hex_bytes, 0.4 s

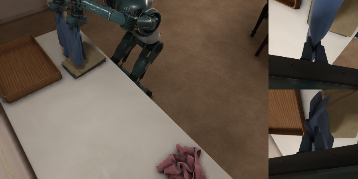R -462 808 1235, -17 97 -16, 69 23 69, 8. L -330 813 1098, -16 98 -15, 69 22 69, 8. Base. Camera 1886, 2 77 64, 100 -2 0

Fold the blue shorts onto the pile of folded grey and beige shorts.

80B64C8B49F07FE7F2F6980764B8B89F08037FAF54800800800
